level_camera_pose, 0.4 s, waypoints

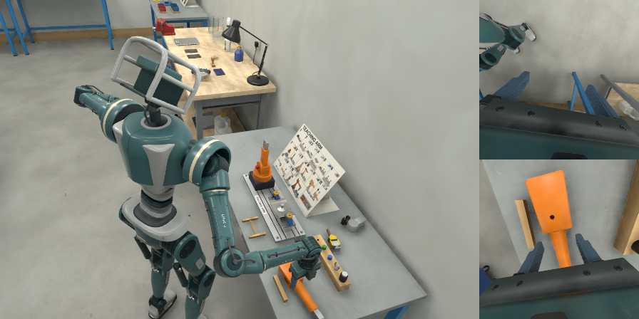R 290 1129 689, 1 100 1, 89 -1 46, 63. L -379 1026 1370, 0 100 0, -16 0 99, 110. Base. Camera 1956, 3 62 78, 100 -5 0
R573782422501600501589499546063 L405756593500600500484500599110 B500500500

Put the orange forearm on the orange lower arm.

R572796422501600500589499545063
